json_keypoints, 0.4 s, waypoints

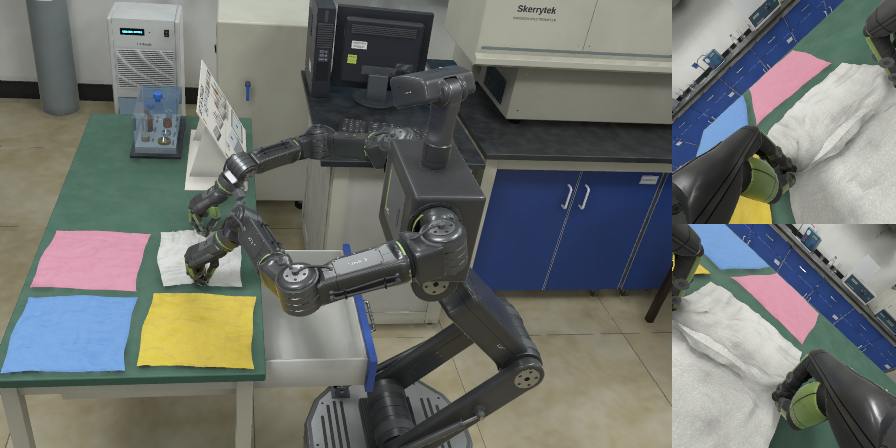R 558 -253 812, 0 1 -100, 100 10 0, 0, tips 13 39 122, 22 43 123, 5 45 121, -10 41 57, -21 41 52. L 557 -40 814, 0 -1 -100, -100 9 0, 0, tips 16 -37 124, 24 -47 125, 6 -44 124, -10 -43 56, -22 -42 51. Base. Camera 494 1369 1918, -16 -82 -55, -99 13 9
{"right": {"points": [557.5, -254.0, 932.4, 547.7, -254.0, 812.4, 567.6, -252.1, 812.4], "thumb": [13.0, 39.5, 121.5], "index": [21.9, 43.0, 123.1], "middle": [5.0, 45.4, 121.4], "ring": [-9.5, 41.1, 57.4], "little": [-21.4, 40.8, 51.7]}, "left": {"points": [556.3, -38.1, 934.4, 546.6, -38.6, 814.4, 566.5, -40.5, 814.5], "thumb": [15.6, -36.7, 123.8], "index": [23.7, -47.0, 124.7], "middle": [5.8, -43.8, 123.6], "ring": [-10.1, -42.9, 55.9], "little": [-22.0, -41.5, 50.9]}, "base": [0.0, 0.0, 0.000]}

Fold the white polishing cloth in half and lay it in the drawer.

{"right": {"points": [558.9, -254.1, 936.7, 549.0, -254.1, 816.7, 568.9, -252.2, 816.7], "thumb": [18.8, 64.6, 109.3], "index": [17.8, 30.6, 116.7], "middle": [4.9, 37.1, 116.4], "ring": [-10.5, 42.0, 56.5], "little": [-21.1, 40.9, 51.5]}, "left": {"points": [558.0, -38.0, 938.4, 548.5, -38.3, 818.4, 568.4, -40.2, 818.5], "thumb": [19.5, -69.9, 107.5], "index": [18.1, -31.8, 117.0], "middle": [3.9, -30.6, 115.1], "ring": [-10.0, -42.5, 55.9], "little": [-21.4, -40.9, 51.2]}}
